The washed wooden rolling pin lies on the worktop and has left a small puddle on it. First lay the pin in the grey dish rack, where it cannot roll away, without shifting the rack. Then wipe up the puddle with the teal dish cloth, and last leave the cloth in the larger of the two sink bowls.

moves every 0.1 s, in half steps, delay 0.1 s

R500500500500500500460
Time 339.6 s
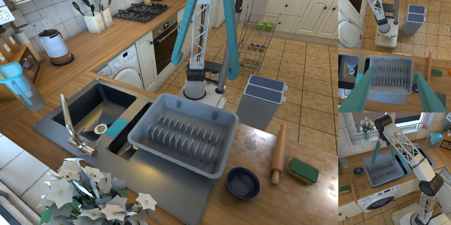C547 R524592386500600500587500451190e537540503

R507504497500500500460
R515508495500500500460
R534520487
R554532477500500500460
R572542471500500500460
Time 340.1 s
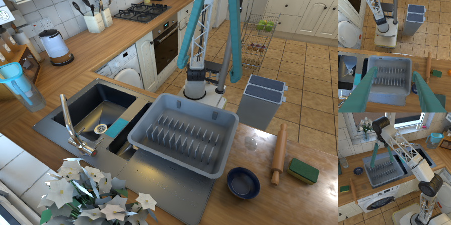C547 R528595385500600500587500451176e538540502

R581548469498500498460
R585550466498500498460
R585550466498500498460
R586550464498500498460
R585548466499500496460
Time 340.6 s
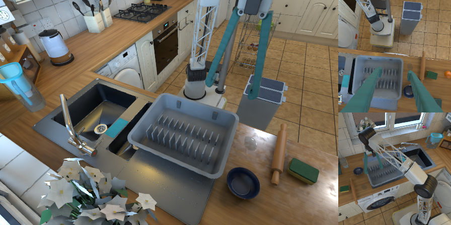C547 R552609375498600501587502451126e545542497

R585552466499498496460
R585552466497498495460
R585548466497500495460
R586550464499500496460
R586552464498500498466
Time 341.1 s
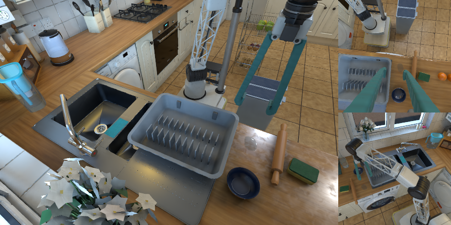C547 R576623366499600501588502452081e553545490

R585550466
R583554467
R579560466
R574566471
R570572472
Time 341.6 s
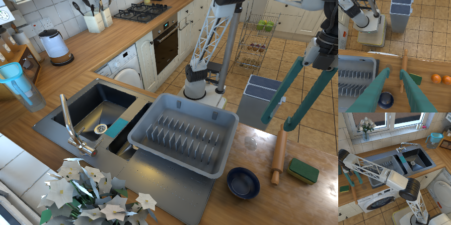C547 R598638356498600501588502452052e563550479

R560574476
R551570481
R536554485
R523540491
R511518496
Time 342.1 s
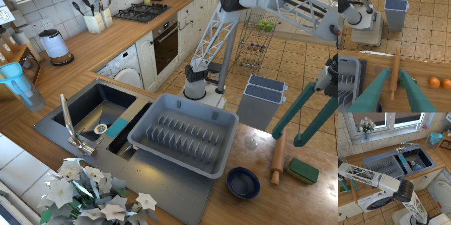C547 R612655351498600501588502452052e571555472

hold
hold
hold
hold
R500508500
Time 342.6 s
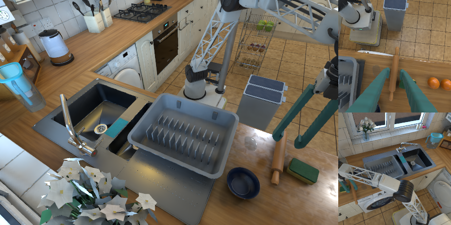C547 R613658351499600500588500452052e571555472

R500520500
R500534500
R500544502500502498500
R500548502
R500546500
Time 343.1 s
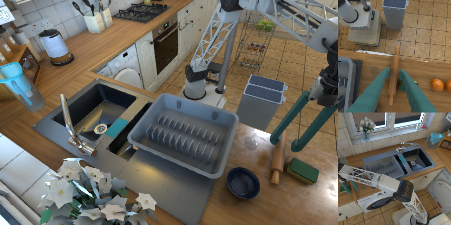C547 R613666351500600500587500451052e571555472

R500536500
R498524500
R500510500
hold
hold
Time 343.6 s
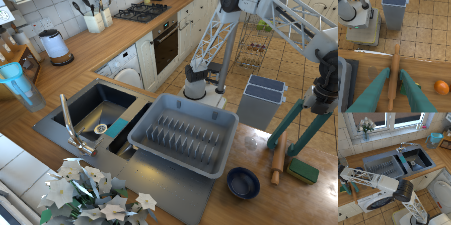C547 R613673351500600500587500451052e571555471

R498500502500500500460
R498500500500500500460
R500498500500500500460
hold
hold
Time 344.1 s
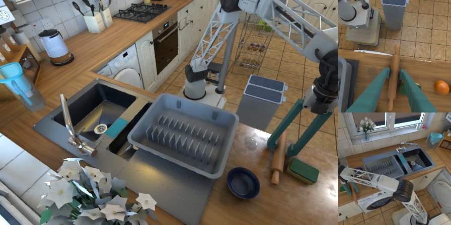C547 R613673351500600500587500451051e571555471

R500500500500500500460
R500500500500500500460
hold
hold
hold
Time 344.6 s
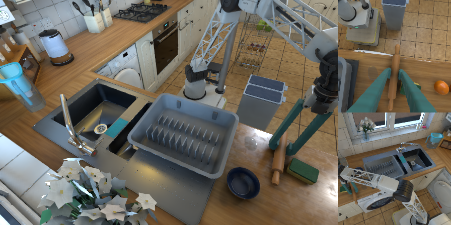C547 R613673351500600500587500451037e571555471

hold
hold
R500488500
R500470500
R498438500
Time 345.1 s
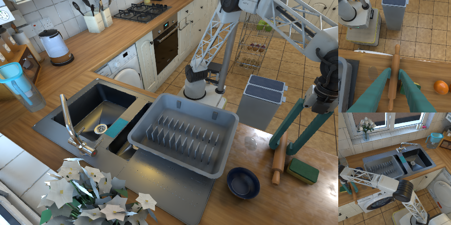C547 R613673351500600500587500451037e571555471

R498414502
R493402505
R484404507
R473424512498508500500
R463448518498520500500
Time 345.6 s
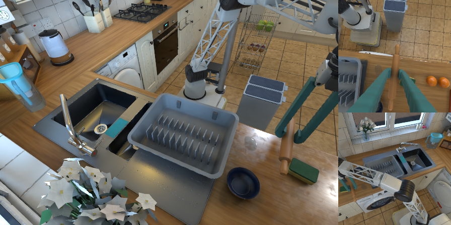C547 R611649352501600500587499450037e569554473

R452466522496528499500
R443478524496534501500
R436488529494536501500
R431496534494536501500
R429496534494536499500
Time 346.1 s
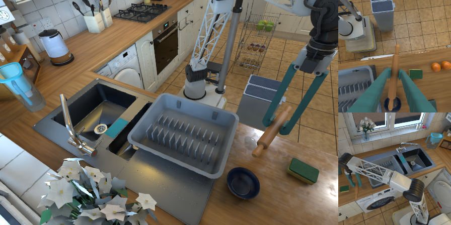C547 R598643357501600496571496430037e562547485

R429496534494536501500
R427498533494536501500
R429498535496536501500
R427498533496536501500
R429496534496536501500
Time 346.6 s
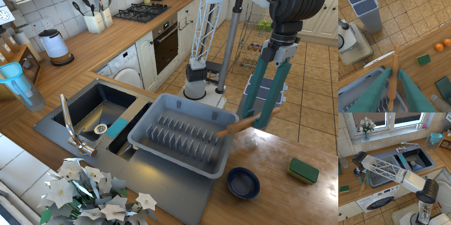C547 R577643367501599489540490409037e552540503

R429496535494536501500
R427498533494536501500
R427498533496538501500
R429496534496538501500
R429498534496536501500
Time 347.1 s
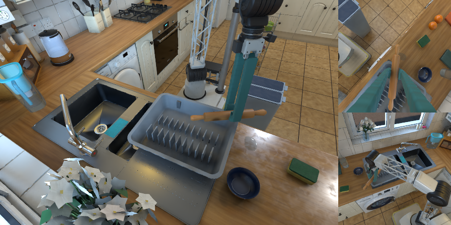C547 R557643376498599484506485401037e546536519

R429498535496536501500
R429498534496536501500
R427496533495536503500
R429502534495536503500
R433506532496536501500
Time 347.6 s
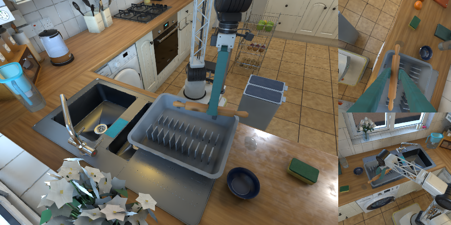C547 R537643385494598481472480406037e543534533

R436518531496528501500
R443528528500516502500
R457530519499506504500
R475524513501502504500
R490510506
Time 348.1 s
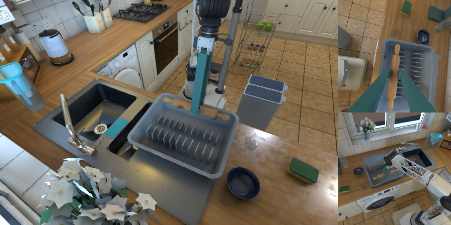C547 R523649392491597479456477413037e541533541

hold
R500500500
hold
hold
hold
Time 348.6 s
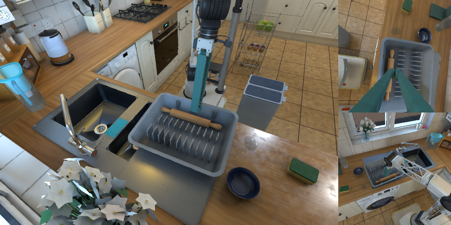C547 R522650393490597480456477413000e541533541

R488500499500500500540
R469498499502500498540
R443498500503502497540
R418498498505502497540
R400496498506502499540
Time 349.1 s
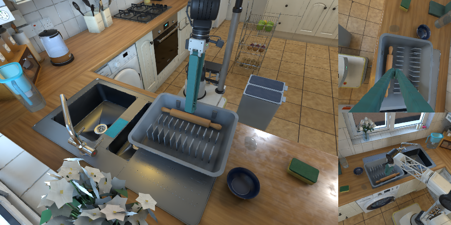C547 R513650392492598481455480413000e541533539

R392498497506502499540
R390496498506504499538
R390496498508504502500
R390496496508502502500
R390498496508502502500
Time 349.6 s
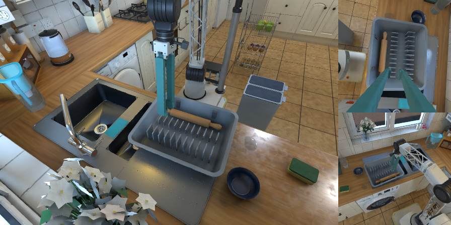C547 R487648392495599487453486413037e533535527

R388498498508504502500
R390496498508504502500
R390496498508504502500
R390498498508502502500
R388498498508502502500
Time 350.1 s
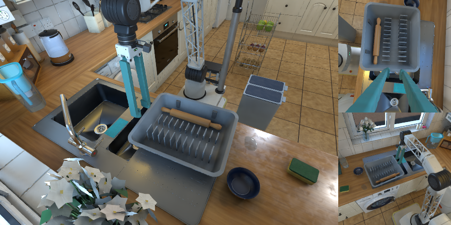C547 R454647391499600493451494413049e520539512

R390500496508502502500
R394510497508504502500
R398526498506504499500
R418550498504502501500
R443566498
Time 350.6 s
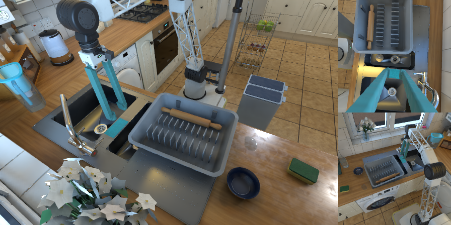C547 R425651390502600499448500414049e501547496

R472554498
R486536499501500504500
R496514501
R500506500
R502500500
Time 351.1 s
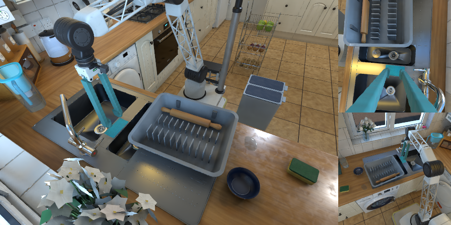C547 R419661390501600500449501414049e496550492

hold
R500500500
R500510498
R500522498
R501534496
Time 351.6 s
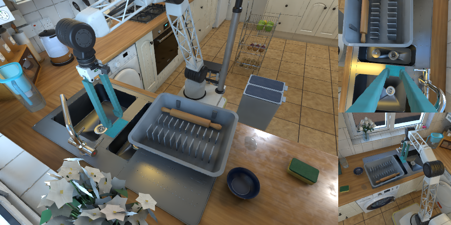C547 R420663390500600500449500414049e497550492

R502542498
R500542498
R500534500
R500528500
R500522500
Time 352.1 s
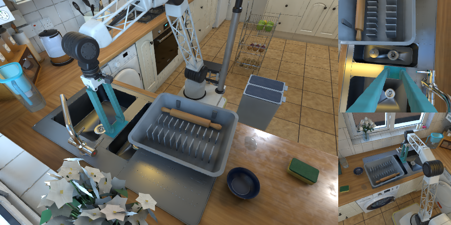C547 R420673389500600500449500414049e496550491

R500514500
hold
R500502500500500500490
R500500500500500500490
R500502500500500500490
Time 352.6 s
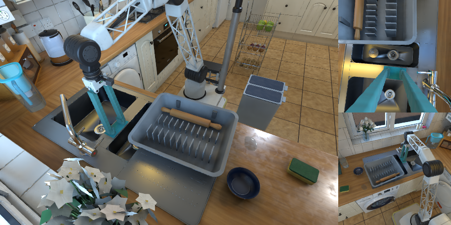C547 R420675389500600500449500414049e496550491

hold
hold
hold
R500502500500500500490
R500502500500500500490
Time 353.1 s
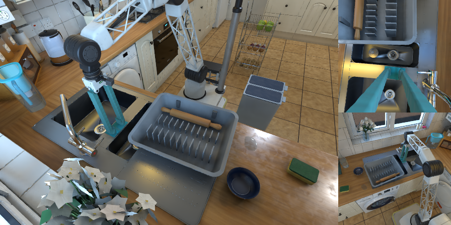C547 R420675389500600500449500414039e496550491

R500502500500500500490
R500502500500500500490
hold
R500502500500500500490
R500502500500500500490
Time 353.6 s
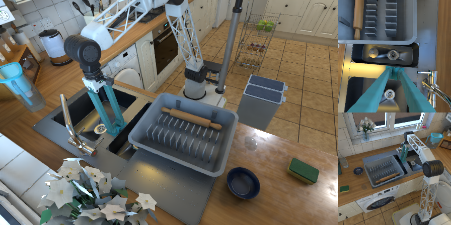C547 R420675389500600500449500414027e496550491

R500502500500500500490
R500502500500500500490
R500502500500500500493
hold
R500502500500500500495
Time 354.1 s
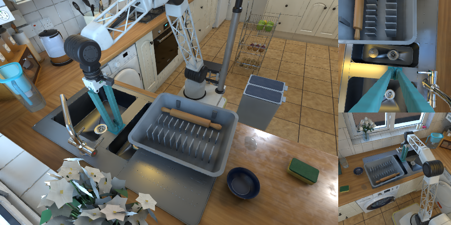C547 R420675389500600500449500414006e496550491

hold
hold
hold
hold
hold
